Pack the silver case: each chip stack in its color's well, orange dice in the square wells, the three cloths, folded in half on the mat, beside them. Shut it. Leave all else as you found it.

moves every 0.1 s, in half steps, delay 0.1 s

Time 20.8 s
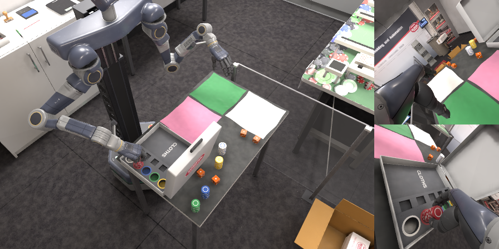C553 R431796422500600500600500498031t516524624i524569626m506572625r490543556l478542551e332747445 L539767540519594472447534578096t515512623i521394624m504394625r487393622l472396602e469785580

R498504501
R499504503
hold
R498500501
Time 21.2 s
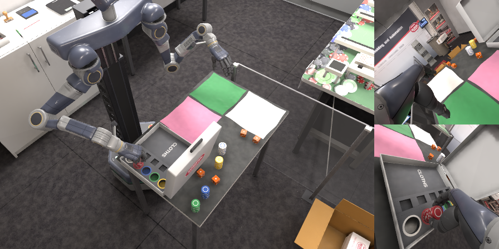C553 R431798422500600500600500498031t516524624i524569626m506572625r490543556l478542551e332748445 L539767540519594472447534578096t515512623i521394624m504394625r487393622l472396602e469785580

hold
hold
hold
R499502503
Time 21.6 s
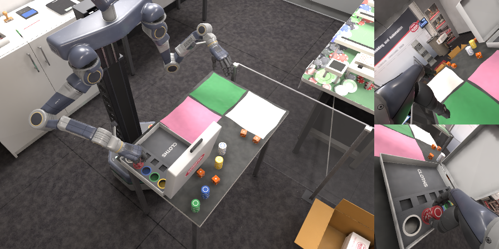C553 R431798422500600500600500498031t516524624i524569626m506572625r490543556l478542551e332748445 L539767540519594472447534578096t515512623i521394624m504394625r487393622l472396602e469785580

R499508503
R499510503
R499508503
R500504500
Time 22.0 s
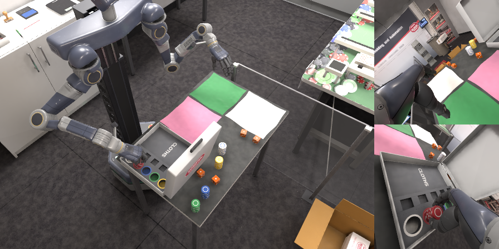C553 R431800422500600500600500498031t516524624i524569626m506572625r490543556l478542551e332749446 L539767540519594472447534578096t515512623i521394624m504394625r487393622l472396602e469785580

R500504500
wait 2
R498502501t501514497i499490498m500493498
Rt500505499i500497499m500498499
Rt500499500i500501500m500501500
Rt500498500i500502500m500502500
